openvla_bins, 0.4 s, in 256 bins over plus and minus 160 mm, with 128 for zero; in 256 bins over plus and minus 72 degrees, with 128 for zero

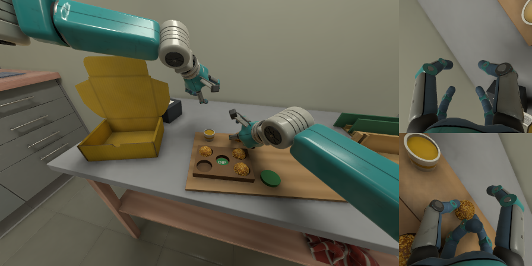R 148 14 480, -13 11 98, 99 -9 14, 31, tips 0 -22 123, 56 0 123, 0 23 127, 17 0 79. L 21 -154 491, 36 18 92, 3 98 -20, 64, tips 0 39 123, 38 0 123, 0 -38 123, -38 0 123. Base. Head 17 35. Camera 320, 0 -81 -58

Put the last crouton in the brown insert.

121 107 104 128 127 128 32 128 129 128 128 128 128 128 128 128 128 128 128 128 128 128 128 128 128 130 128 128 128 128 128 128 128 128 128 128 128 128 128 128 128 128 128
